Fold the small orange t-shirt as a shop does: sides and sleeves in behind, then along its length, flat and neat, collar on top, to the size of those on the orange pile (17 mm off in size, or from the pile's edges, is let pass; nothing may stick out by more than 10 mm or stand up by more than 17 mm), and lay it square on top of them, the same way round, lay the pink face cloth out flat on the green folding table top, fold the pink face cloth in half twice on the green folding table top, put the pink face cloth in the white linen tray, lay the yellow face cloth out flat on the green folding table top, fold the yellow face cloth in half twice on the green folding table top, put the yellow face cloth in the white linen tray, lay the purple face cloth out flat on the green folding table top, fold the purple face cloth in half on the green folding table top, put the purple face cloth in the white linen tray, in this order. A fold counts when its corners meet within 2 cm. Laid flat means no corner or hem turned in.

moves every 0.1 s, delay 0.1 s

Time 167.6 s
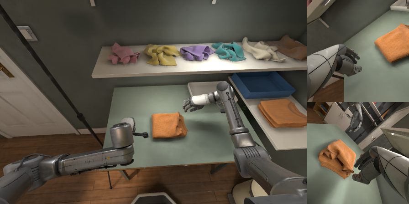C550 R555669376471594518404471495022t515531634i524569635m506569635r489570631e590630286 L471662333501600501515501401027t519449632i527402636m507409641r488420634e392625274

Lt505479482i500481484m499475483
Lt502493493i500492492m500489490
Lt501497498i500496496m500493493r500495495
L501500500
L505502507502500500500
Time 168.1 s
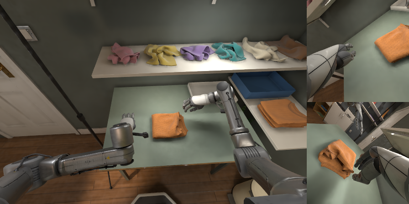C550 R555669376471594518404471495022t515531634i524569635m506569635r489570631e590630286 L471662333501600501515501401039t530397602i529346606m505337613r481344606e392625274

L511504515504501501500t501498498m500499499
L517508522507501501500
L521512527509502501500
L522515528509502501500t500501501e521502514
L522517527509502501500e521501513
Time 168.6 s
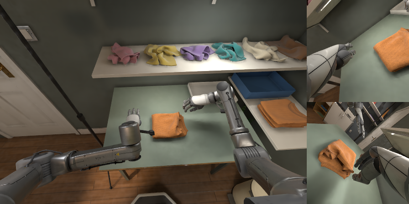C550 R555670376471594518404472495022t515531634i524569635m506569635r489570631e590630286 L478666343499600510513510401038t531394600i529345605m505334610r481343605e399627279

L521519526510502500500e521503511
L520520525510502500500e521504509
L518521524510502500500e522504507
L518523524511502500500e523504506
L517526522511502500500e525504504
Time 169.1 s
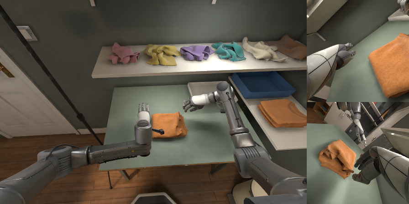C550 R555669376471594518404472495022t515531634i524569635m506569635r489570631e590630285 L489676358497596526509526404039t530395601i529345605m505334610r481343605e411628285

L515528519510502500500e525504503
L511523514507502499500
L507515509505501499500
L503507503
hold
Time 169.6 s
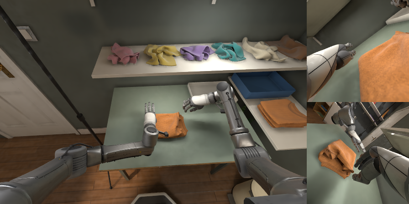C550 R555670376471594518404471495022t515531634i524569635m506569635r489570631e589630285 L497689369498592540506540409039t530395601i529345605m505334610r481343605e423630286

hold
hold
L499502500
L499504500
L500506499
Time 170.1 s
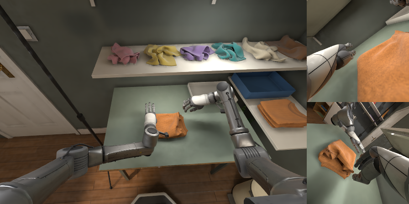C550 R555670376471594518404471495022t515531634i524569635m506569635r489570631e589630286 L497690369498591541506541409039t530395601i529345605m505334610r481343605e424630286

L500508498
L499509499
L499509499
L499509499
L499508499
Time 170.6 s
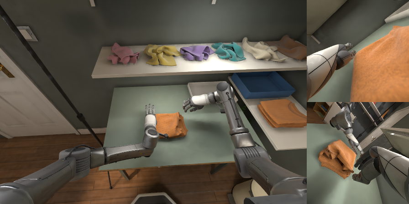C550 R555670376471594518404471495022t515531634i524569635m506569635r489570631e589630286 L497695369498591541506541409039t530395601i529345605m505334610r481343605e426631285

L499508499
L499508499
L499506499
L499504499
hold
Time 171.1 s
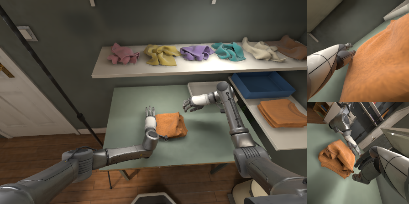C550 R555670376471594518404471495022t515531634i524569635m506569635r489570631e589630286 L497700369498591541506541409039t530395601i529345605m505334610r481343605e428632284

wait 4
L499499500
hold
hold
L499499499
hold
hold
L499500499e500498504
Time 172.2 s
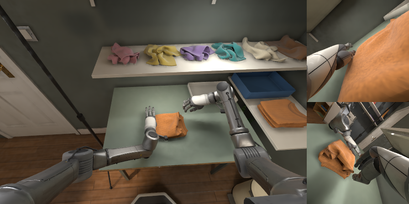C550 R555670376471594518404471495022t515531634i524569635m506569635r489570631e589630286 L497700369498591541506541409039t530395601i529345605m505334610r481343605e428632284

L499502499
L499502499
L499502499t500501501
L499502499
L500502499
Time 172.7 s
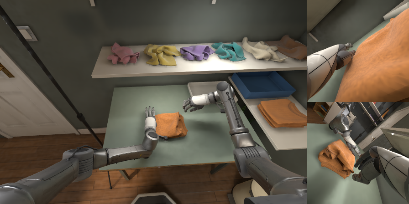C550 R555669376471594518404471495022t515531634i524569635m506569635r489570631e589630286 L497701369498591541506541409039t531395600i529345605m505334610r481343605e428632285

L500502499
hold
hold
Lt499502503
hold
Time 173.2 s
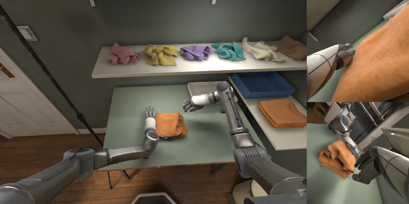C550 R555670376471594518404471495022t515531634i524569635m506569635r489570631e589630286 L497702369498591541506541409038t531394600i529345605m505334610r481343605e429632285

Lt499503503
L499499499t499503503
hold
L499500499t499503504
hold
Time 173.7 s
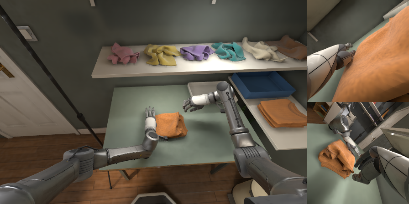C550 R555669376471594518404471495022t515531634i524569635m506569635r489570631e589630286 L497702369498591541506541409039t531395600i529345605m505334610r481343605e429632285

L499499499
L499493499
L499484499
L499475499
L499469499t500500499e488494506
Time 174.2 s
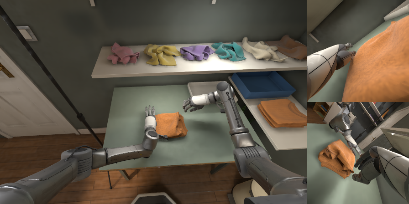C550 R555670376471594518404471495022t515531634i524569635m506569635r489570631e589630286 L497699369498591541506541409041t530397603i529345605m505334610r481343605e427632285

L499471499t500498498e490493507
L499476499e492495505
L499481498e495496504
L498487498
L495491495
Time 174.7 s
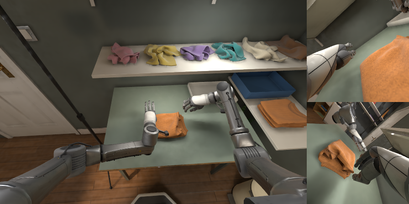C550 R555670376471594518404471495022t515531634i524569635m506569635r489570631e589630285 L496685369498591541506541409040t530396602i529345605m505334610r481343605e421629287

L491493490
L486495485
L483496481
L480496478
L478497476e475500487
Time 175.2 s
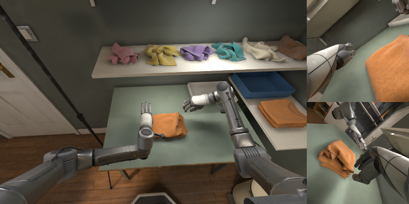C550 R555670376471594518404471495022t515531634i524569635m506569635r489570631e589630285 L490681362498591541506541409039t530396601i529345605m505334610r481343605e414630283

L478499475e476499487
L479499477e478499486
L483499481e483499488
L487500485e487499491
L493500491
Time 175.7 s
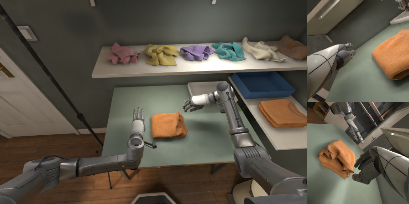C550 R555669376471594518404471495022t515531634i524569635m506569635r489570631e590630286 L480681350498591541506541409039t530396601i529345605m505334610r481343605e402630275

hold
hold
hold
hold
R498501493498499504500t499497500i500504500m500504500r500504500 L506499499
R496504488496498509500t499493500i500507500m500507500r500508500 L513500499
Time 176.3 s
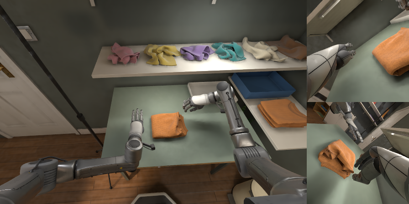C550 R555669376471594518404471495022t515531634i524569635m506569635r489570631e590630286 L479681349498591541506541409039t530396601i529345605m505334610r481343605e400630274

R494507484495498514500t498491500i500510500m500510500r500510500 L519502499
R493509482493497516500t498490499i500510500m500510500r500510500 L522504499
R491510481493496515500 L522507499e521505506
R489510484494497513500t499497500 L520509499
R486511486495498510500 L516510500
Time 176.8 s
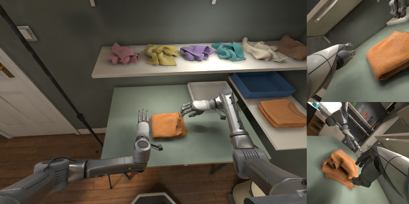C550 R551673368449585506414449494047t514519634i525582635m506582635r489583632e588631285 L489683349498591541506541409039t530396601i529345605m505334610r481343605e409633275

R486511488497498507500 L513511499
R485511491498499504500 L510512499
R484511493 L508514499
R482512495 L506518499
R481512496500500500500 L504520499e510501501
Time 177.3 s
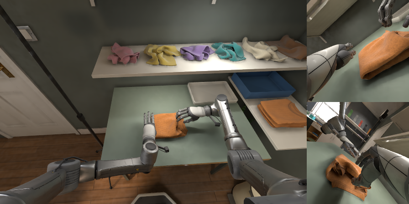C550 R543680362438579500421438495048t513519634i525583635m506583635r489584632e583633284 L496690349498591541506541409039t530396601i529345605m505334610r481343605e418636275

R482508496 L502518500
R484503497 L500515500
R486500497 L499512498
R489499497 L499508498
L500504499
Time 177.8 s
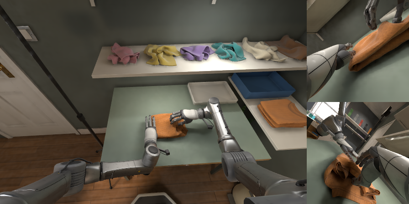C550 R534684361438579500421438496048t513519634i525583635m506583635r489584632e578635283 L497700349498591541506541409039t530396601i529345605m505334610r481343605e422637274

hold
hold
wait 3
R499499500
hold
hold
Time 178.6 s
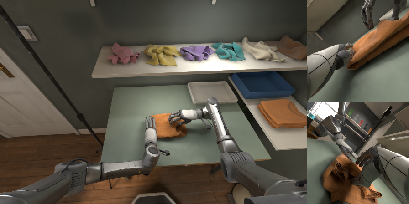C550 R533684361438579500421438496048t513519634i525583635m506583635r489584632e578635283 L498701349498591541506541409039t530395601i529345605m505334610r481343605e423637274

hold
R498497498 L499500499t500500499
R497495497
R497492497
R497490497 L499500499t500501501
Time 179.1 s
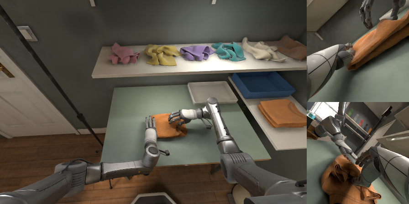C550 R532683360438579500421439496048t513519634i525583635m506583635r489584632e578636282 L497702349498591541506541409039t531395600i529345605m505334610r481343605e423637274

R498489498
R499489498 L500500499
R501489498 Lt500501501
R502489498 L500500499
R502491499 Lt500501501
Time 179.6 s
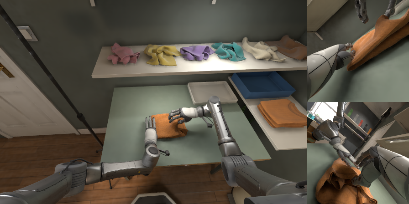C550 R532678360439579500421439496048t513519634i525583635m506583635r489584632e578637280 L497702349498591541506541409039t530396601i529345605m505334610r481343605e423637274

R502494499 Lt500500501
hold
hold
hold
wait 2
R504499500
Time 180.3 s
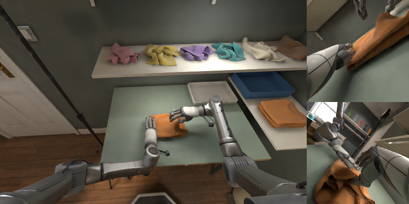C550 R533676360438579500421438496048t513519634i525583635m506583635r489584632e579637279 L497702349498591541506541409039t530395601i529345605m505334610r481343605e423637274

R509499500
R514499500
R516501501
R516506502
R514510501
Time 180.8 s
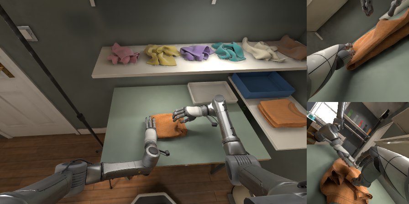C550 R538676360438579500421438496048t513519634i525583635m506583635r489584632e582635281 L497702349498591541506541409039t530395601i529345605m505334610r481343605e423637274

R506513501
R499514501
R496512500
R495508499
R496503499
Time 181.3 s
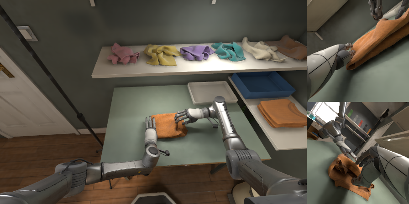C550 R542683361438578500422438496048t513519634i525583635m506583635r489584632e582633285 L497702349498591541506541409039t530395601i529345605m505334610r481343605e423637274

R498500499
hold
hold
R497497498500500501500t500498500i500501500m500501500r500501500
R495495497500500502500t499495500i500505500m500505500r500505500
R492494496500500503500t499492500i500508500m500508500r500508500 Lt500501500
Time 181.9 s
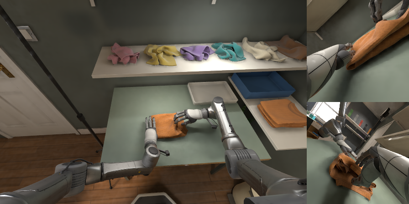C550 R540684361438578500422438496049t513519634i525583635m506583635r489584632e582633285 L497702349498591541506541409039t530395601i529345605m505334610r481343605e423637274

R489494495500500504500t498490500i500510500m500510500r500510500
R488496495t499491499i500509500m500509500r500509500
R488498496i500505500
R487500496t500497500m500502500 Lt500499500
R486500496
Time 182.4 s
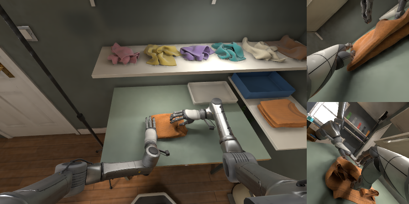C550 R536682360434576500425435496072t511507634i525595635m506595635r489596632e579635282 L497702349498591541506541409040t530396601i529345605m505334610r481343605e423637274

R486499497 Lt500499500
R487498497
R488496497
R490494497 Lt500501501
R493493498
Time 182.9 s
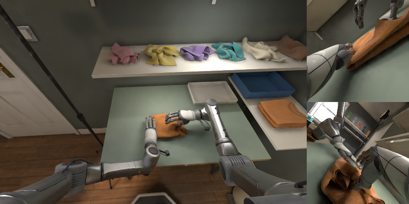C550 R529682358434576500425435496075t511505634i525596635m506596635r489597632e576637280 L497702349498591541506541409039t531395601i529345605m505334610r481343605e423637274

R496493498
hold
R499498499
hold
hold
R501500499t500502500i500498500m500498500r500499500 Lt500500499
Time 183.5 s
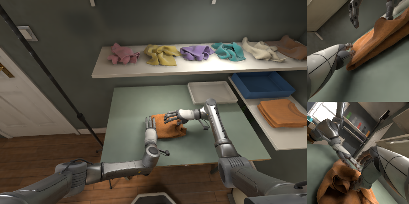C550 R526680358434575500425434496075t511505634i525596635m506596635r489597632e575638279 L498702349498591541506541409039t530396601i529345605m505334610r481343605e423637274

R502501500t501505500i500494500m500495500r500496500
R503501500m500495500
R503501500t501505500i500494500m500495500r500495500 Lt500500501
R503501500t501504500i500495500m500495500r500495500
R503500500t501504500i500495500m500495500r500495500
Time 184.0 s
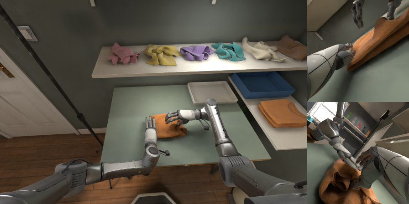C550 R528681358434575500425434496063t512510634i525589635m506590635r489592632e576637280 L497702349498591541506541409039t530395601i529345605m505334610r481343605e423637274

R504500500t501504500i500495500m500495500r500495500
R504501500t501504500i500495500m500495500r500495500
R503501500t501504500i500495500m500495500r500495500
R503501499t501504500i500495500m500495500r500495500
R503501499t501504500i500495500m500495500r500495500
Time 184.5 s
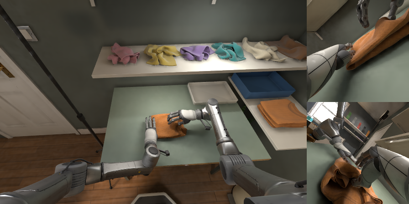C550 R530682359434575500425434496050t513516634i525582635m506583635r489585632e577637281 L497702349498591541506541409039t531395601i529345605m505334610r481343605e423637274

R503501500t501504500i500496500m500495500r500494500
R503500500t501504500i500496500m500495500r500494500
R503500500t501504500i500496500m500495500r500494500
R503501500t501504500i500496500m500495500r500494500
R503501500t501504500i500496500m500495500r500494500
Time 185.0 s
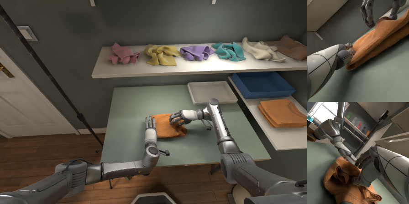C550 R532683359434575500425434496035t514522634i525574635m506574635r489575632e578636282 L497702349498591541506541409039t531395601i529345605m505334610r481343605e423637274

Rt501504500i500496500m500495500r500494500
Rt501504500i500496500m500495500r500494500
Rt501504500i500495500m500495500r500494500
Rt501504500i500495500m500495500r500494500
Rt501504500i500495500m500495500r500494500
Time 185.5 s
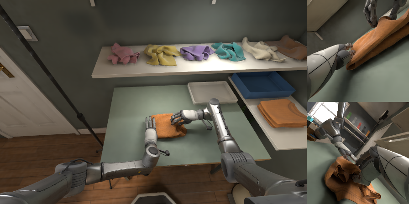C550 R533683360434575500425434496022t515528634i525567635m506566635r489565632e578635283 L497702349498591541506541409039t531395601i529345605m505334610r481343605e423637274

Rt501504500i500495500m500495500r500494500
Rt501504500i500495500m500495500r500494500
Rt501504500i500495500m500495500r500494499
Rt501504501i500495500m500495500r500494499
R501499499t501504501i500495500m500495500r500495500
